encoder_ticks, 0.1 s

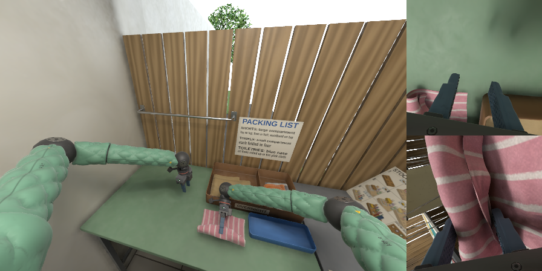R joints 66 19 -103 82 -59 93 -30, 575 35 40, -83 1 -55, 55 0 -83, 47. L joints 84 54 -107 109 -98 68 -42, 709 276 152, -1 -7 -100, 99 -14 0, 40. Torso joints 833. Base. Camera 155 27 822, 86 22 -46, 25 -97 0
2804,2263,876,2977,1373,3103,1706,47,3007,2665,833,3285,934,2819,1565,40,833,0,0,2048

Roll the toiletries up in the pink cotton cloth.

2806,2265,875,2982,1367,3097,1709,46,3007,2665,833,3285,934,2819,1565,40,833,0,0,2048
